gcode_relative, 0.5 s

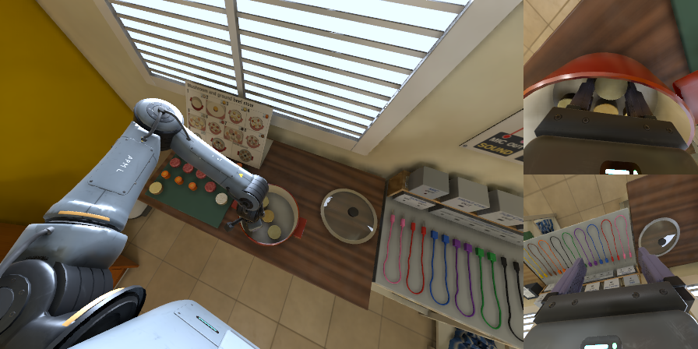R 413 -490 1196, 0 0 -100, 0 100 0, 94. L 322 131 815, -1 0 -100, 66 75 0, 54. Base. Head 29 64. Camera 214 30 1556, 38 21 -90, 48 -88 0

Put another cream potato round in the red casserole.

T2 G91 G1 X0.3 Y-0.1 Z-7.8 A0.0 B0.0 C0.0 S68.9
